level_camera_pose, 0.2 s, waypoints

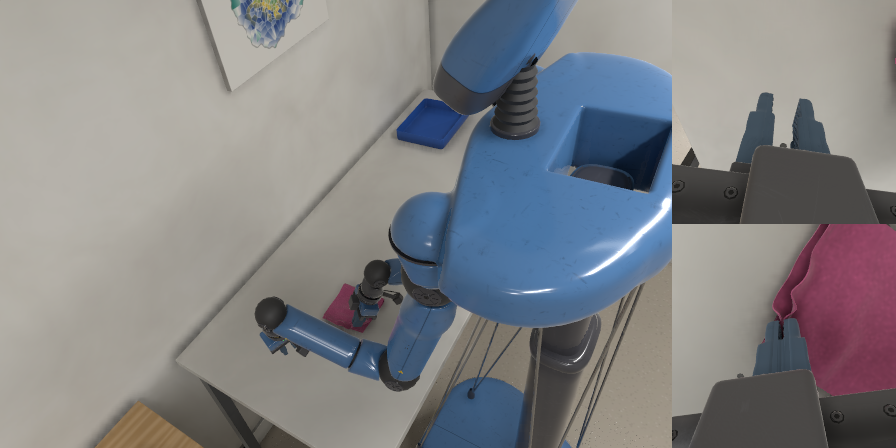R -140 1255 912, -37 93 0, -18 -7 98, 2. L -318 1145 774, -6 97 24, 82 -9 56, 20. Base. Camera 2086, -11 68 73, 99 16 0
R465814478463593500482493598002 L420786444494597524582491556020 B500500500

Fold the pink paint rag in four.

R465813477471595512489484598001
